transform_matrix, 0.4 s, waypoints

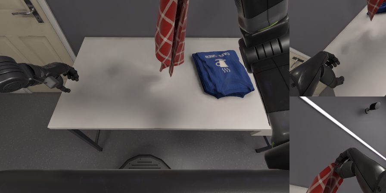R 515 -95 1432, 74 0 -67, 66 -18 73, 0, tips 15 43 122, 21 57 125, 4 58 125, -13 53 121, -28 55 109. L 401 303 1034, 9 -2 -100, -96 25 -9, 42, tips 15 -19 124, 21 -75 125, 4 -75 125, -13 -76 122, -28 -77 109. Base. Head 0 57. Camera 61 1 1470, 54 0 -84, 0 -100 0
right matrix: 0.114 0.658 0.744 0.515 0.985 -0.175 0.003 -0.095 0.133 0.732 -0.668 1.432; gripper: 0.000; thumb: 0.015 0.043 0.122; index: 0.021 0.057 0.125; middle: 0.004 0.058 0.125; ring: -0.013 0.053 0.121; little: -0.028 0.055 0.109
left matrix: -0.256 -0.963 0.090 0.401 -0.967 0.255 -0.022 0.303 -0.001 -0.092 -0.996 1.034; gripper: 0.042; thumb: 0.015 -0.019 0.124; index: 0.021 -0.075 0.125; middle: 0.004 -0.075 0.125; ring: -0.013 -0.076 0.122; little: -0.028 -0.077 0.109
base: 0.000 0.000 0.000
head: -0.001 1.000

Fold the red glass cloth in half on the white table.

right matrix: 0.114 0.658 0.744 0.515 0.985 -0.175 0.004 -0.094 0.133 0.732 -0.668 1.432; thumb: 0.016 0.048 0.120; index: 0.020 0.052 0.123; middle: 0.004 0.055 0.123; ring: -0.013 0.054 0.121
left matrix: -0.255 -0.963 0.089 0.401 -0.967 0.255 -0.022 0.304 -0.001 -0.092 -0.996 1.034; gripper: 0.041; thumb: 0.015 -0.018 0.124; middle: 0.004 -0.074 0.125; ring: -0.013 -0.075 0.122; little: -0.028 -0.078 0.109
head: -0.024 0.896
